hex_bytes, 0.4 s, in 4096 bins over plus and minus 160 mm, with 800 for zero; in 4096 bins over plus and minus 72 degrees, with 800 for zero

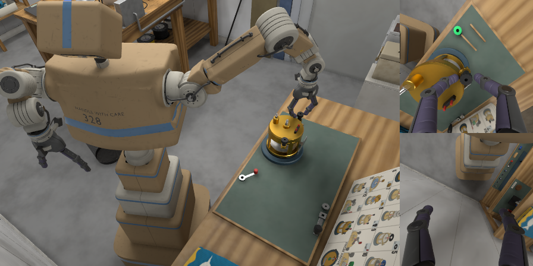R -483 714 543, 0 100 0, 99 0 -16, 126, tips 0 -74 146, 0 74 147. L 328 830 834, 0 100 0, 97 0 22, 29, tips 0 23 146, 0 -23 147. Base. Camera 999, -6 74 67, 100 8 0

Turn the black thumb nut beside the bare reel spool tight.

8008008008008008000008008008008008008008007FE7FF7FB801295C41800800800800800800800800800
